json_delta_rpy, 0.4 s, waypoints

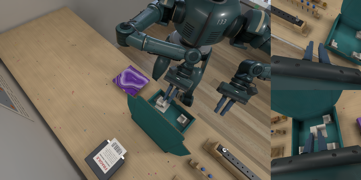R 512 -55 137, 69 -14 -71, -35 -93 -15, 12. L 482 175 139, 70 -12 -70, -16 -99 0, 16. Base. Camera 824 -123 710, -46 -13 -88, -35 93 5

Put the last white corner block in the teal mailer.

{"right": {"position": {"x": 0.1, "y": 0.3, "z": 0.3}, "grip": 0.07}, "left": {"position": {"x": 0.2, "y": 0.5, "z": -0.3}}, "base": {"forward": 26.6, "left": 57.5, "turn_left": -2.6}}
